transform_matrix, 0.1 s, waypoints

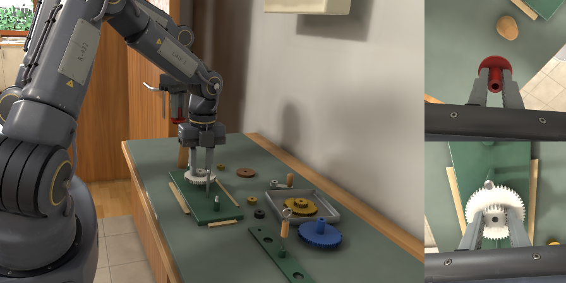R 446 28 958, 0 0 -100, 100 -7 0, 30. L 462 257 1048, 0 0 -100, -90 -44 0, 17. Base. Camera 106 -772 1330, 40 86 -32, 91 -40 5
right matrix: 0.069 0.998 -0.003 0.446 0.998 -0.069 0.000 0.028 0.000 -0.003 -1.000 0.958; gripper: 0.030
left matrix: 0.441 -0.897 0.004 0.462 -0.897 -0.441 -0.001 0.257 0.003 -0.003 -1.000 1.048; gripper: 0.017
base: 0.000 0.000 0.000

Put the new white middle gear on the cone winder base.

right matrix: 0.071 0.997 0.000 0.446 0.997 -0.071 -0.001 0.028 -0.001 0.000 -1.000 0.954; gripper: 0.024
left matrix: 0.450 -0.893 0.001 0.462 -0.893 -0.450 0.004 0.257 -0.003 -0.002 -1.000 1.049; gripper: 0.011
base: 0.001 0.001 0.000
